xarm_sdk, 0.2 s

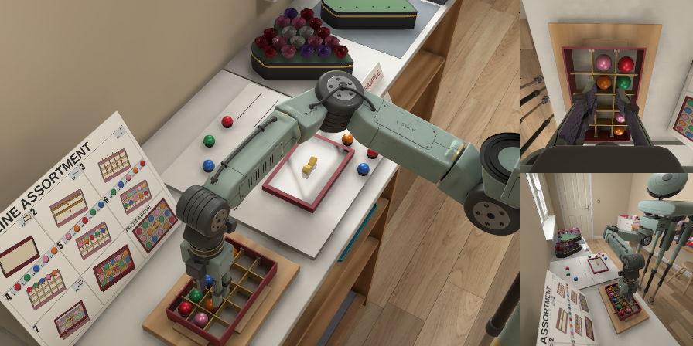R 646 372 87, 0 0 -100, 100 -2 0, 32. Base. Camera 221 900 1183, 34 -57 -75, -86 -51 0
arm.set_servo_cartesian([645.6, 371.6, 86.9, -179.9, 0.0, 89.0])
arm.set_gripper_position(227)
base.move(0.0, 0.0, 0.0)

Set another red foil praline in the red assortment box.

arm.set_servo_cartesian([665.6, 338.1, 94.9, -179.9, 0.0, 89.1])
base.move(-0.1, -0.1, 0.0)
